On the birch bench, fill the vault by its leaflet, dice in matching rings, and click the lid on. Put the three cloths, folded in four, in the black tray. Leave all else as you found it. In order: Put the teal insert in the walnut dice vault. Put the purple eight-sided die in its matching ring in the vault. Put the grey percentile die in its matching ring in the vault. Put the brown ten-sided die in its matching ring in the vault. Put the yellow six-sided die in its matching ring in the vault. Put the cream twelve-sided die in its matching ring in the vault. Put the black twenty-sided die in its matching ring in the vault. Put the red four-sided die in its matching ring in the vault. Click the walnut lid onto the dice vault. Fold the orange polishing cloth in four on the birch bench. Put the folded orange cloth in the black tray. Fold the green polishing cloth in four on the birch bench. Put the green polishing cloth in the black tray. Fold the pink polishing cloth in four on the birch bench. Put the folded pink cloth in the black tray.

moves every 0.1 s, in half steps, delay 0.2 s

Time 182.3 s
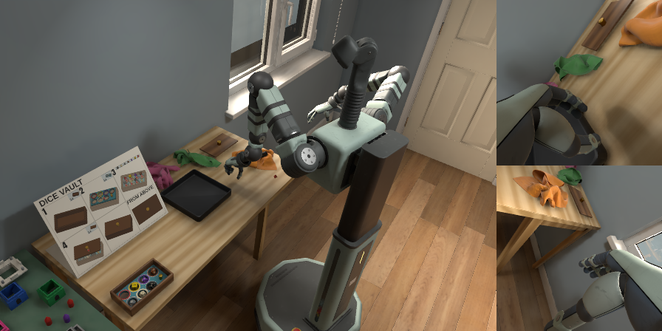C538 R613770693500600500400500508080t513490603i518589604m503590605r489590602e677681650 L509778588500600500576500435034t512484604i520437605m505438605r492466555e524660568

L584506542502510500500e517528527
L582504544502510500500e511532526
L584504544500508500500e505540526
L586504544500508500500e505546528
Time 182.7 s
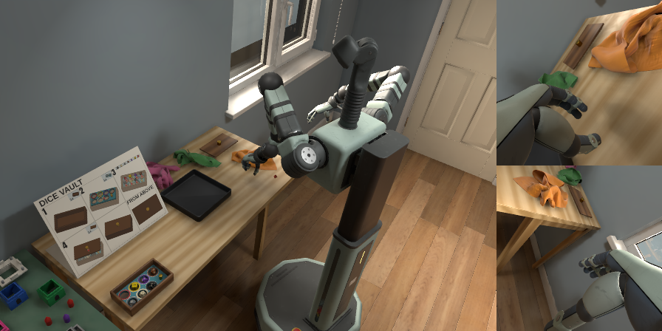C538 R613770693500600500400500508080t513490603i518589604m503590605r489590602e677680650 L527779597500600500572500430034t512484604i520437605m505438605r492466555e533664577

L586508542500508500500e505556530
L580520539500508500500e507568532
L571530531e525566533
L555534520502502500500e535552528
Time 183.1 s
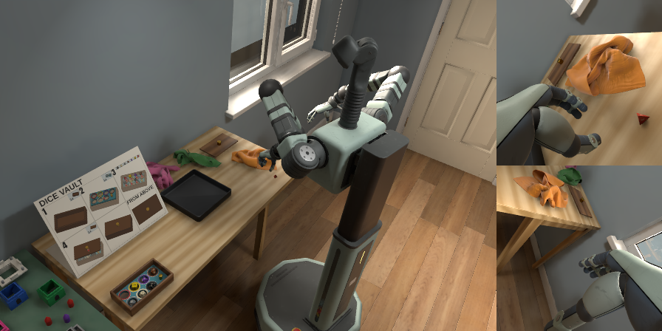C538 R614770693500600500400500508080t513490603i518589604m503590605r489590602e677680650 L546780607500600499568499426034t512484604i520437605m505438605r492466555e535674582

L536532510e527544521
L518520503e513532511
hold
hold
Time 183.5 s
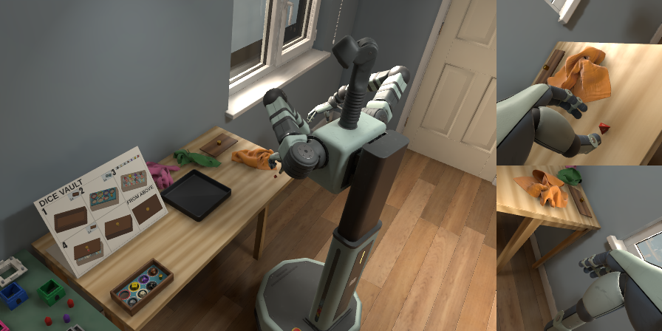C538 R614770693500600500400500508080t513490603i518589604m503590605r489590602e677680650 L556787612500600500567500425034t512484604i520437605m505438605r492466555e540685588

hold
hold
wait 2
L498498496
hold
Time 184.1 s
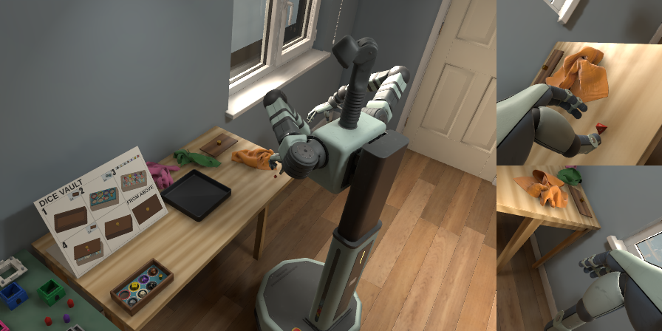C538 R614770693500600500400500508080t513490603i518589604m503590605r489590602e677680650 L556788612500600500567500425034t512484604i520437605m505438605r492466555e540687589

hold
hold
L500502498
L500506498
L500510496
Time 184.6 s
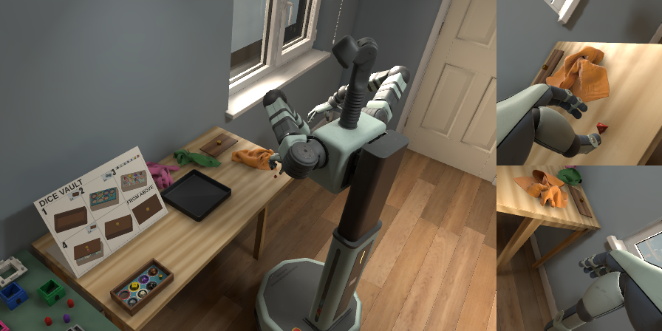C538 R613770693500600500400500508080t513490603i518589604m503590605r489590602e677680650 L556788611500600500567500425034t512484604i520437605m505438605r492466555e540687589

L500510496500502500500
L500510498
L500510498
L500510498
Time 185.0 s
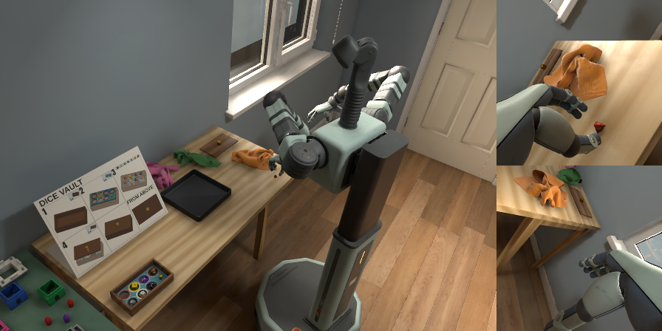C538 R614770693500600500400500508080t513490603i518589604m503590605r489590602e677680650 L556790611500600500566500425034t512484604i520437605m505438605r492466555e540688589

L500510496e496522502
L500510496e488524501
L500512498e490524500
L498510498e492520500
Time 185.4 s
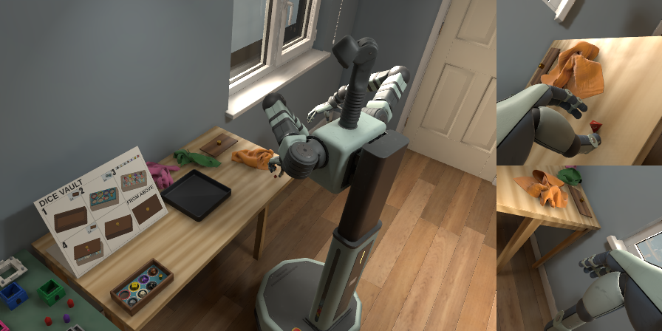C538 R614770693500600500400500508080t513490603i518589604m503590605r489590602e677680650 L556792611500600500566500425034t512484604i520437605m505438605r492466555e540691589

L500506496e494516500
L502504496
L500504498
hold
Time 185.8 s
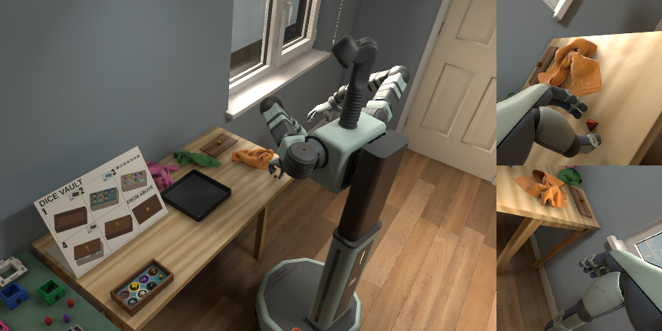C538 R613770693500600500400500508080t513490603i518589604m503590605r489590602e677680650 L556794611500600500566500425034t512484604i520437605m505438605r492466555e538695589

L500502498
L500504498
L500504498
L502504498
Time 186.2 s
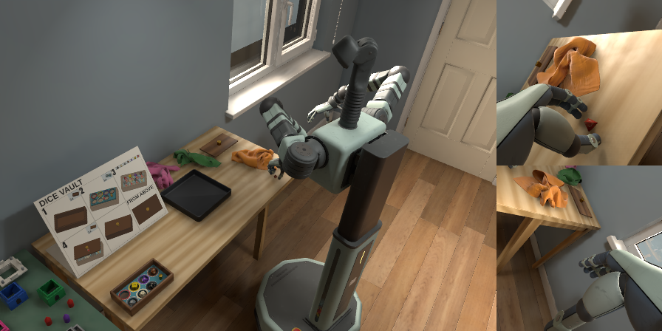C538 R613770693500600500400500508080t513490603i518589604m503590605r489590602e677680650 L556795611500600500566500425034t512484604i520437605m505438605r492466555e538696589

L502504496
L500504496
L500498498
L500498498
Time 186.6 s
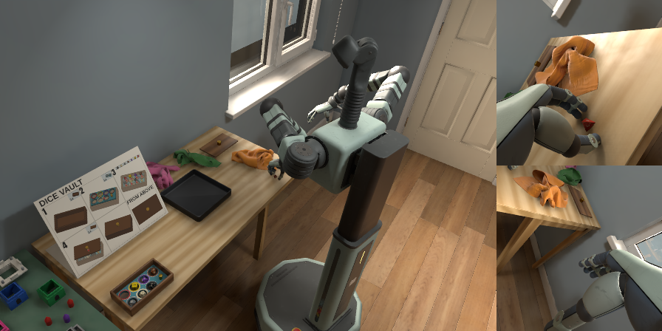C538 R614770693500600500400500508080t513490603i518589604m503590605r489590602e677680650 L556796611500600500566500425034t513484604i520437605m505438605r492466555e538696590

hold
L500500496
hold
hold
Lt500499500i500501500m500501500
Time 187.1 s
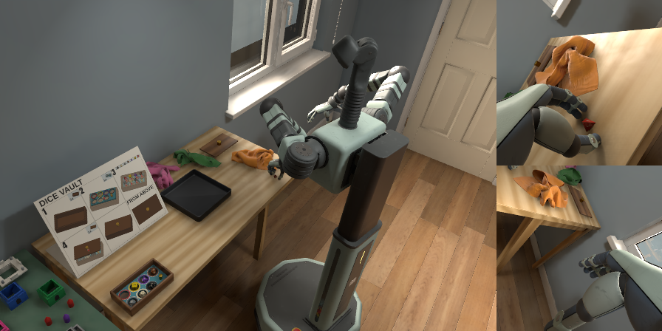C538 R614770693500600500400500508080t513490603i518589604m503590605r489590602e677680650 L556796611500600500566500425034t513484604i520437605m505438605r492466555e538696590

Lt500495500i500504500m500505500
L500498498
Li500504500m500505500
L500498498t500497500i500504500m500505500
Lt500497500i500504500m500505500
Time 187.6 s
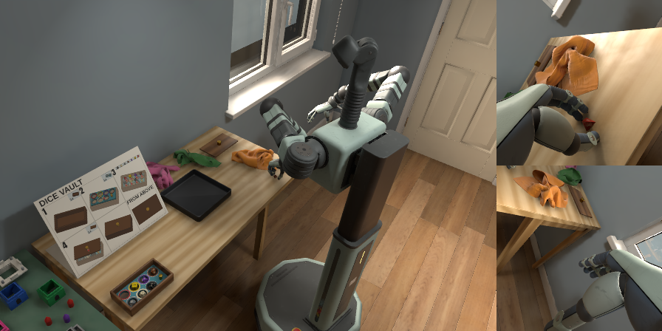C538 R614770693500600500400500508080t513490603i518589604m503590605r489590602e677680650 L556796611500600500566500425026t513480604i520441605m505442605r492466555e538696590

Lt500497500i500504500m500505500
Lt500497500i500504500m500505500
Lt500497500i500504500m500505500
Lt500497500i500504500m500505500
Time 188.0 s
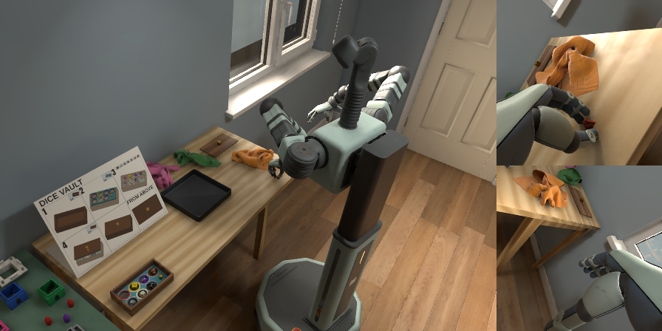C538 R614770693500600500400500508080t513490603i518589604m503590605r489590602e677680650 L556796611500600500566500425017t513477604i520446605m505448605r492466555e538696589

Lt500496500i500505500m500505500
Lt500496500i500505500m500505500
Lt500496500i500505500m500505500
Lt500496500i500505500
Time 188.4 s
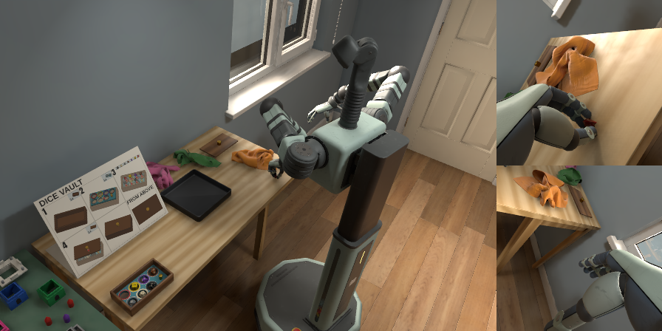C538 R613770693500600500400500508080t513490603i518589604m503590605r489590602e677680650 L556796611500600500566500425008t513473604i520451605m505454605r492466555e538696590

Lt500496500i500505500
Lt500499499i499501499
Lt500495498i499502498m500503498r500500499
Lr500500497
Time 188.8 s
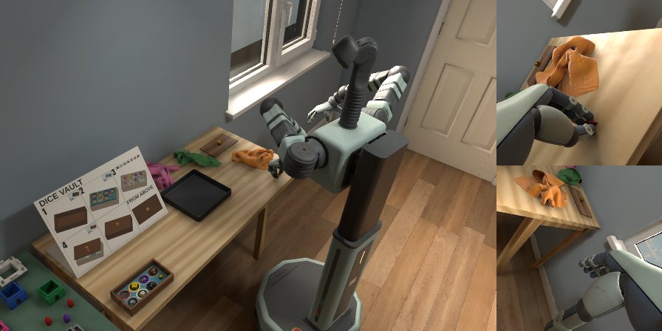C538 R614770693500600500400500508080t513490603i518589604m503590605r489590602e677680650 L556796611500600500566500425001t513470605i521456606m505457606r492466555e538696589

Lt500496499i500502500
hold
Lm500502500r500499498
Li499502499
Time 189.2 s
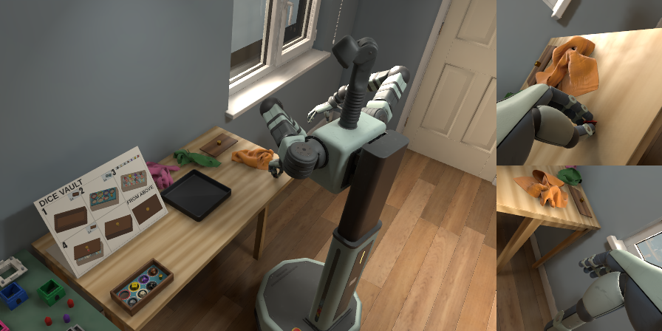C538 R614770693500600500400500508080t513490603i518589604m503590605r489590602e677680650 L556796611500600500566500425000t513469604i520455605m505459605r492466552e538696590

hold
Lt500495499i499503499
Lt500494499r500500499
Lm499502499
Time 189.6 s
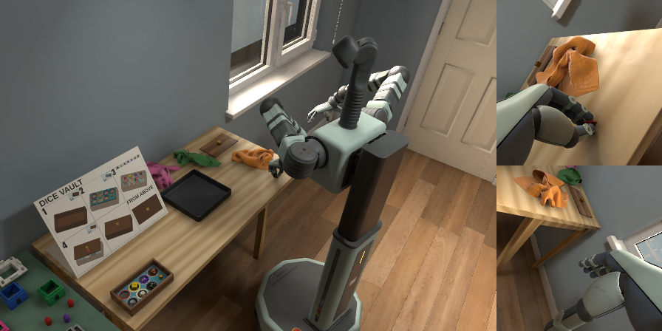C538 R613770693500600500400500508080t513490603i518589604m503590605r489590602e677680650 L556796611500600500566500425000t513470604i520456605m506459605r492465551e538696589

Lt500494498r500500499
Lr500500499
hold
hold
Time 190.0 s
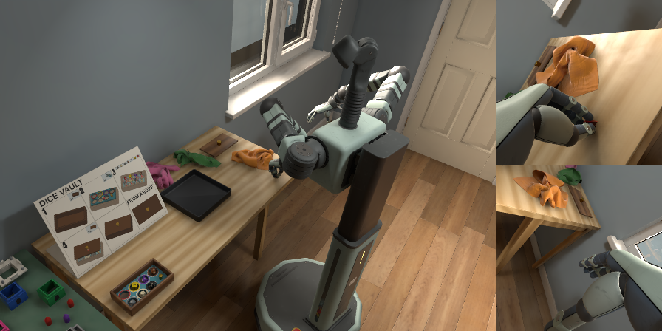C538 R614770693500600500400500508080t513490603i518589604m503590605r489590602e677680650 L556796611500600500566500425000t513469604i520456605m505460605r492465550e538696589

L500496496
L500490496
L500488498t500497500m501501500
L500488498t500499500
L500490498t500499500r500500501
